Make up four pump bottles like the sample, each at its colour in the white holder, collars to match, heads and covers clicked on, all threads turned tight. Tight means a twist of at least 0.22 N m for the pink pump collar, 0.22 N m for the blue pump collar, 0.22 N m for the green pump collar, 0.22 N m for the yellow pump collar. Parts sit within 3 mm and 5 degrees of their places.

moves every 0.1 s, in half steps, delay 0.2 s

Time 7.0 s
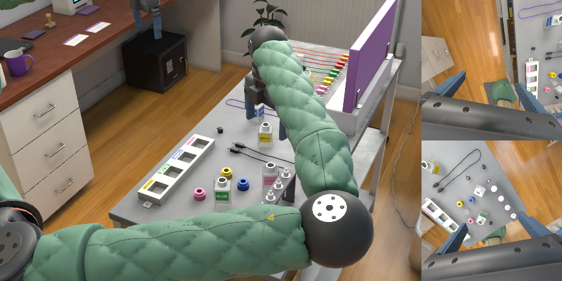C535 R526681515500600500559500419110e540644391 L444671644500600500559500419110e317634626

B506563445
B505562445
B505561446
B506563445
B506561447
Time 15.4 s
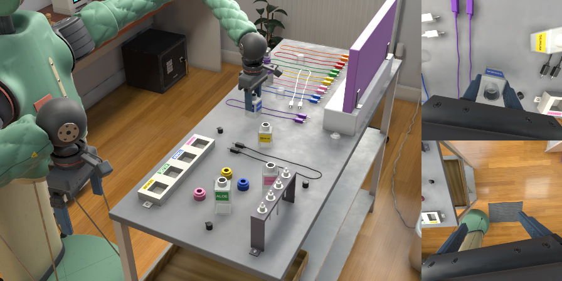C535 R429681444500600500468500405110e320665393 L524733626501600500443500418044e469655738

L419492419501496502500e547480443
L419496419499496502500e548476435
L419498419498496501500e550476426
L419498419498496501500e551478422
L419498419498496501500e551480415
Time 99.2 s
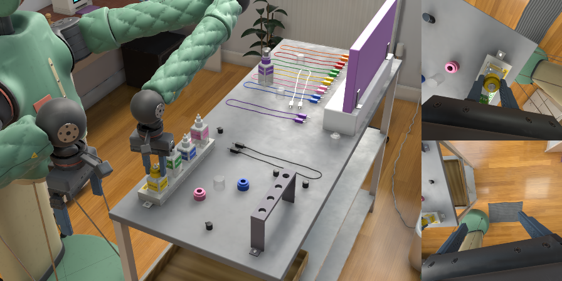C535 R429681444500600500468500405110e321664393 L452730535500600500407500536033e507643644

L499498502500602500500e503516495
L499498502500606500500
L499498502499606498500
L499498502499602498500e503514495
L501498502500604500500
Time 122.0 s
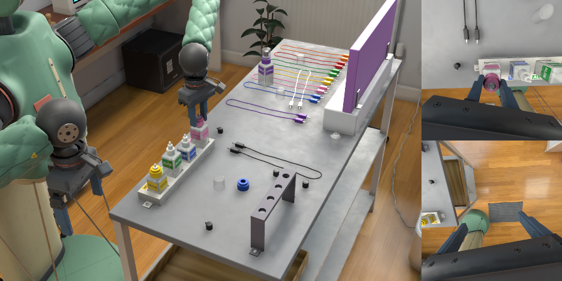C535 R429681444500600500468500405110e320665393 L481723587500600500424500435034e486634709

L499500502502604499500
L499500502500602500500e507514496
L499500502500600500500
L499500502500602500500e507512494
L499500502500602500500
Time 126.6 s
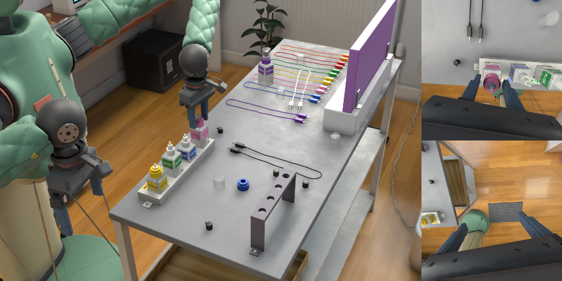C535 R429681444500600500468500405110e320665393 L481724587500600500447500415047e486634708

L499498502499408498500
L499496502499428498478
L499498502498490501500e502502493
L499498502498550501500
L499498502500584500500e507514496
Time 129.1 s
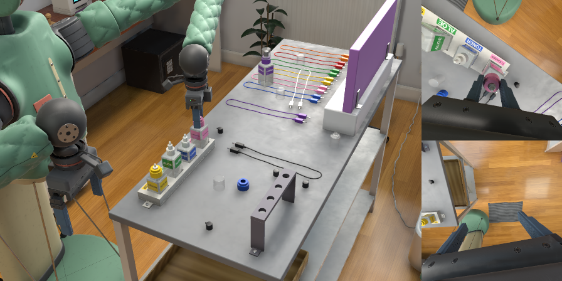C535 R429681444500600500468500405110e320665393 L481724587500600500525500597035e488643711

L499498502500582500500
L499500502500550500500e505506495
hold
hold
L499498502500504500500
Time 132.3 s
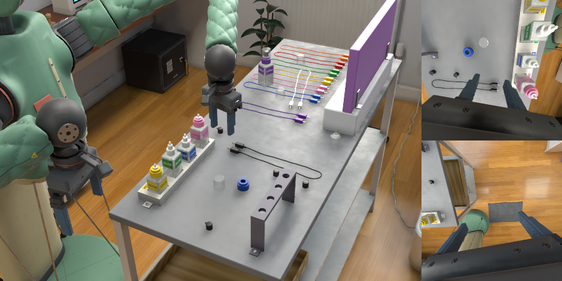C535 R429681444500600500468500405110e320665393 L500713560500600500420499561052e495626682

L524534466500424500500e517504443
L524540466499426498500e517510443
L524550466498424499500e518514439
L522556469498426501500e518518439
L522560469500432500500e520524436
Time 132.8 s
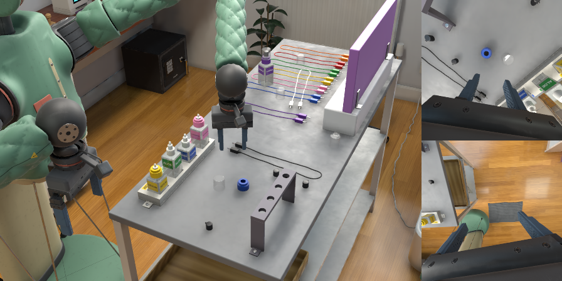C535 R429681444500600500468500405110e320665393 L507723550500600501400500492052e498625668

L522564473499438498500e519528441
L514550482499458498500e515526456
L506530490500474500500e510520470
L501512498498488501500
hold
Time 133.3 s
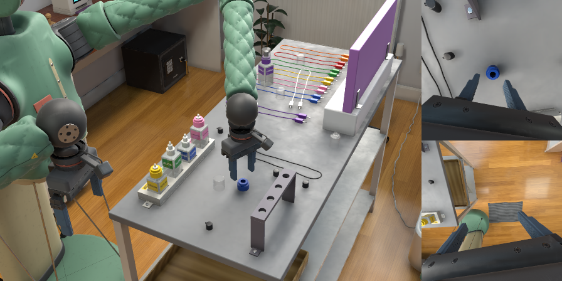C535 R429681444500600500468500405110e320665393 L513740542500600501421500438052e502629655

L499498502499500498500
L499496502
hold
L499498502
L499504502
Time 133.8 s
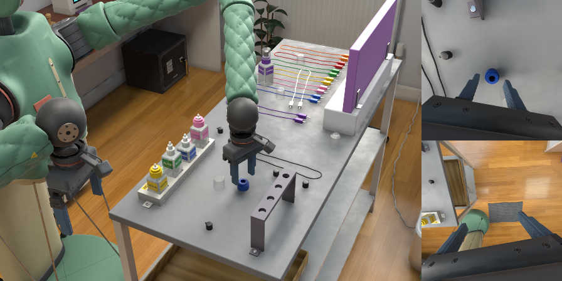C535 R429681444500600500468500405110e320665393 L513741541500600500425500434052e502630654

L499512502
L499522502
L499528502
L498524501
L498516501500500500473e506512484
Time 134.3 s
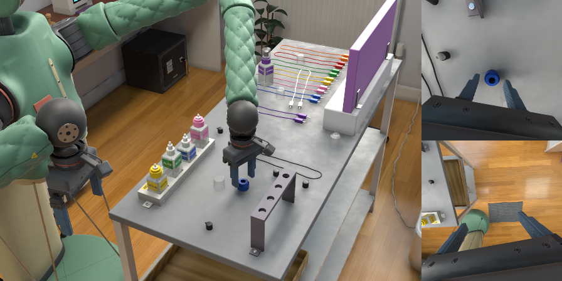C535 R429681444500600500468500405110e320665393 L513745541500600500425500434052e503632654

L499506502
hold
hold
L499496502
L499486502
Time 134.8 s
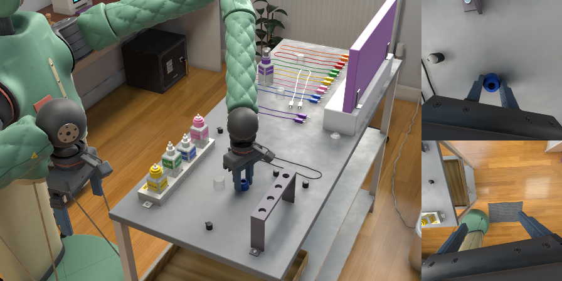C535 R429681444500600500468500405110e320665393 L513749541500600500425500434034e504633652

L497472503
L490450507500490500500
L480432516500478500500e487466512
L462424529500458500500e477448523
L444428538500440500500e473442528
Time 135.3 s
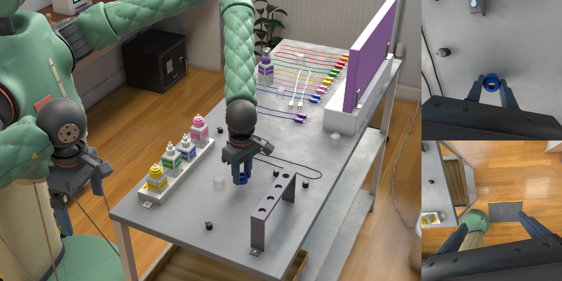C535 R429681444500600500468500405110e320665393 L512741542500600500429500430034e503630654

L438432544500430500500e469440531
L436438547500428500500e467442530
L438448544501428502500e468448526
L438454544501428502500e466450526
L438460544501430502500e476474534
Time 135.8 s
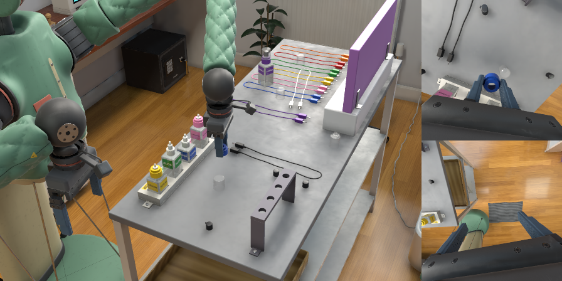C535 R429681444500600500468500405110e320665393 L496723552501600500480500402034e493612664

L440466544500430500500e487494541
L443476541500434500500e485488529
L448482537500440500500e478474517
L457490531500450500500e481476507
L461498525500458500500e487482504
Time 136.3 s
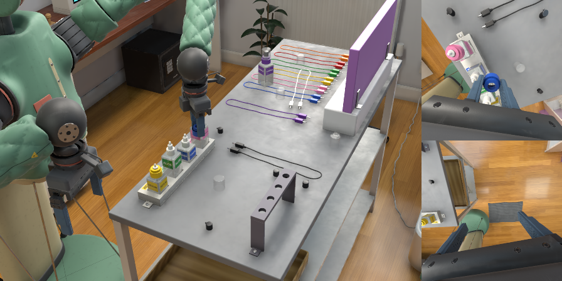C535 R429681444500600500468500405110e321665393 L480715564500600500545500410034e485603676

L469504523500466500500e491486498
L476508519500474500500e496492495
L485506513501482502500e502498493
L490504509501490502500e504500493
L493500506500496500500
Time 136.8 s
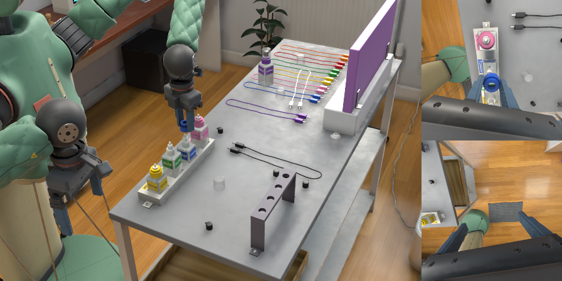C535 R429681444500600500468500405110e321665393 L472715569500600500572500430034e480597678

hold
hold
hold
L501506502
L501518502
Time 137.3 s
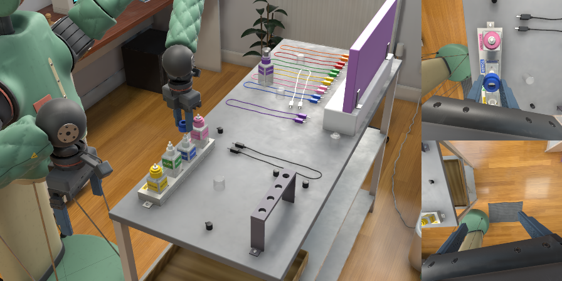C535 R429681444500600500468500405110e320665393 L471716570500600501574500433034e479596678

L499528502
L499534502
L499534502
L499528502
L499522502
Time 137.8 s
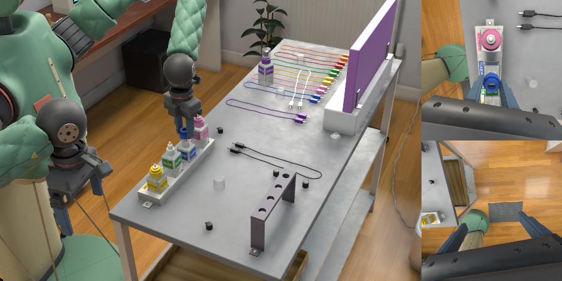C535 R429681444500600500468500405110e321665393 L471723570500600501574501433034e482599676

L499518502498506501500
L499512502498534501500e529554515
L499512504499566498500e535566521
L501510504500586500500e528554513
L501500502500600500500e519538507
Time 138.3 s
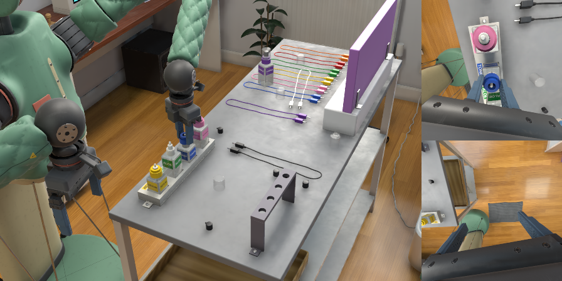C535 R428681444500600500468500405110e321665393 L471728570500600500561500421034e486605676

L498500501500608500500
L498500501500606500500e516532504
L499500502500608500500
L499500502500608500500e515530502
L499500502500608500500
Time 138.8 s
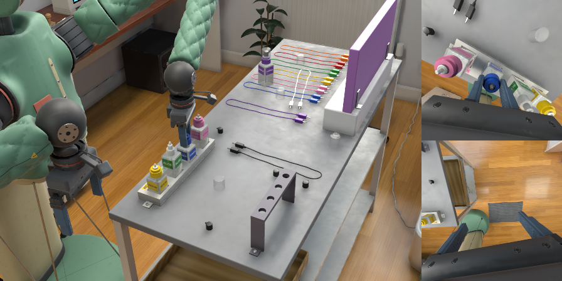C535 R429681444500600500468500405110e320665393 L471728570500600500470500405034e490615680

L498500501500608500500e512526499
L499500502500606500500
L499500502500604500500e510524499
L499500502500606500500
L498500501500606500500e512524497
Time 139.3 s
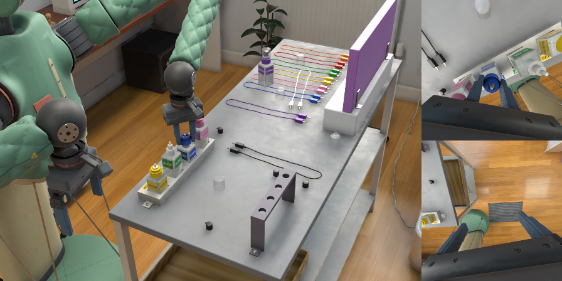C535 R429681444500600500468500405110e320665393 L471728570500600500403500477034e493622683

L499500502500606500500
L499500502500608500500e510522497
L499500502500608500500
L499500502500606500500e510522497
L499500502500606500500
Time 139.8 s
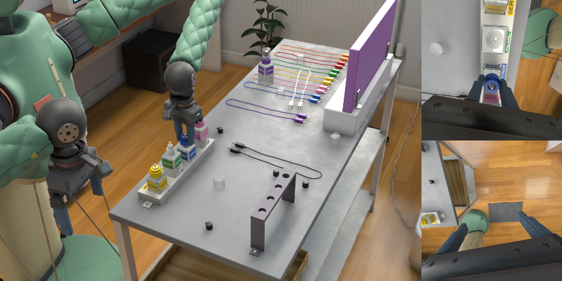C535 R429681444500600500468500405110e320665393 L471728570500600500428500570034e495627685

L499500502500604500500e508520500
L499500502500606500500
L499498502500608500500e508522500
L499498502500606500500e507514502
L499498502498606501500
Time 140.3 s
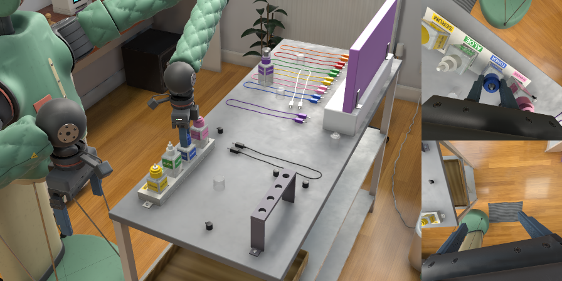C535 R429681444500600500468500405110e320665393 L471728570500600501522499598034e496632686

L499498502500604500500e507516502
L499498502500604500500
L499498502500598500500e506516498
L499498502498580501500
L499498502498546501500
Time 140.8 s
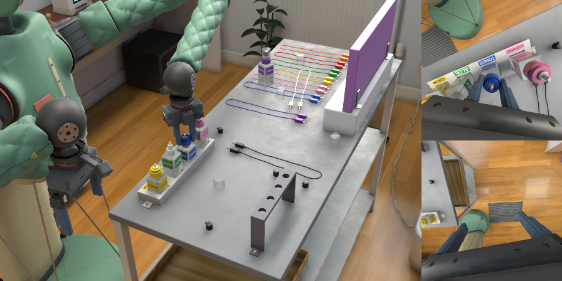C535 R429681444500600500468500405110e320665393 L471729570500600501594500534034e497636687

L499498502500516500500
hold
hold
L499498502500468500513e502496493
L499498502500434500500
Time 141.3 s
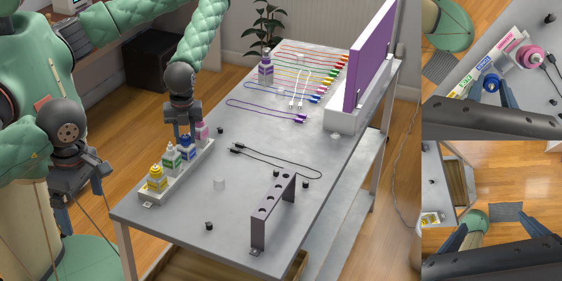C535 R429681444500600500468500405110e320665393 L471729570500600500600500506034e497638688

L499498502500414500500e502494491
L499498502498402501500e498488494
L499496502498396501500
L499496502500396500500e499488490
L499498502500396500500
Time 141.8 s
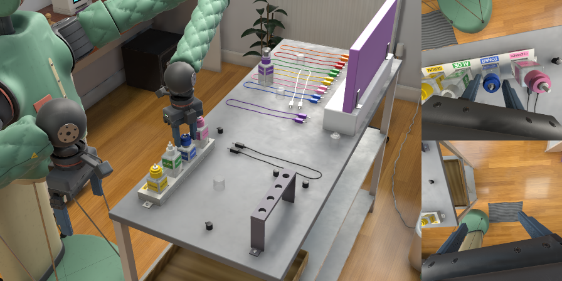C535 R429681444500600500468500405110e320665393 L471729570500600500572500570047e497635687

L498498501500398500500e501488487
L499498502500398500500
L499496502500398500500e499486488
L499498502500396500500
L501498502500398500500e498484486
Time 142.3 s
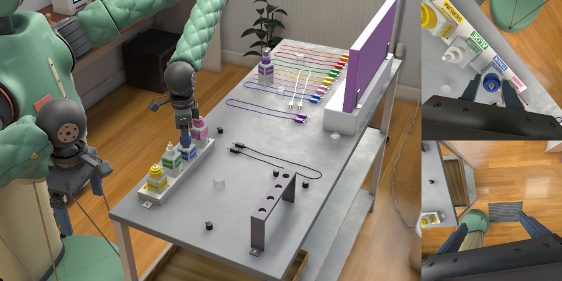C535 R429681444500600500468500405110e320665393 L471729570500600500481500598047e496631686

L501498502500398500500
L498496501500396500500
L499498502500398500500e498484486
L499498502500398500500
L499496502500398500500
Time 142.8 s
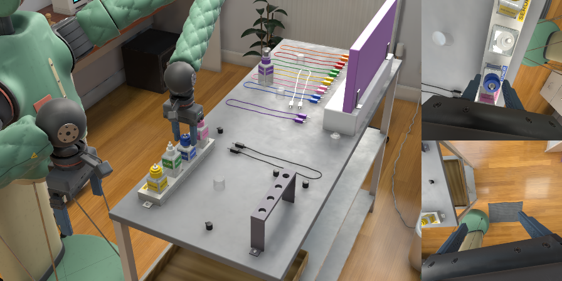C535 R429681444500600500468500405110e320665393 L471729570500600500408500538047e494627685

L499498502500398500500e498484486
L499498502500396500500
L498496501500396500500e498482484
L499498502500398500500
L499498502500398500500e496480485
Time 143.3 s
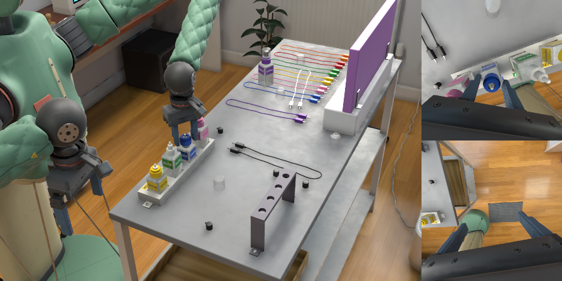C535 R429681444500600500468500405110e320665393 L471728570500600500417500445047e493621683

L499498502500398500500
L499496502500396500500e495478483
L499496502499398498500
L499496502499398498500e495476481
L499498502500408500500
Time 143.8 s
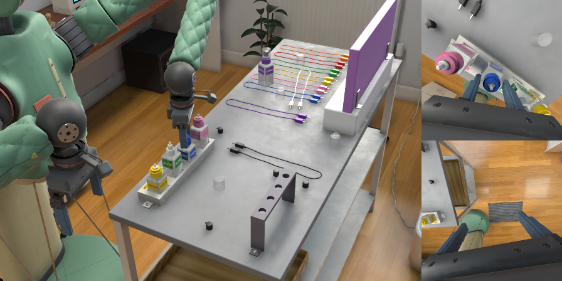C535 R429681444500600500468500405110e320665393 L471728570500600500499500400047e490614680

L500498500498430501478e496486485
L499500502498488501500
L499498502500548500500
L499498502500582500500e515526502
L499498502500600500500
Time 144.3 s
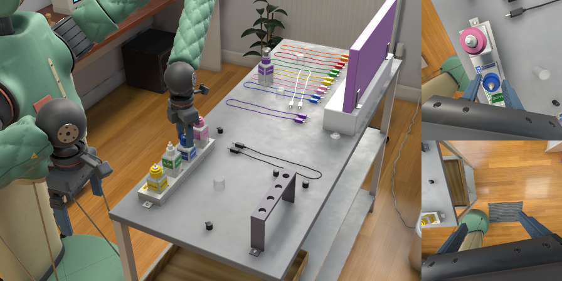C535 R429681444500600500468500405110e321665393 L471728570500600500546500411035e488609678

L499498502500604500500e516532504
L501498502500602500500
L501498502499602498500e511526503
L499500502499602498500
L499498502500602500500e513528501
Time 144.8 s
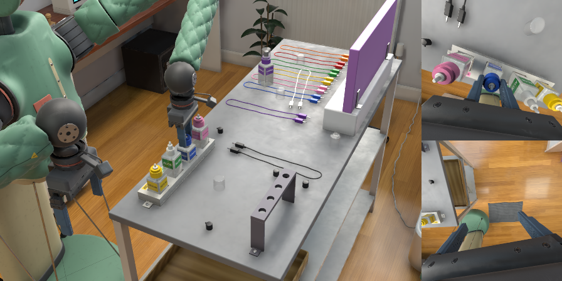C535 R429681444500600500468500405110e320665393 L471728570500600500456500410034e491617681

L499498502500602500500e511524501
L499500502500600500500
L499500502500604500500e511524501
L499500502500604500500
L499500502500604500500e510520499
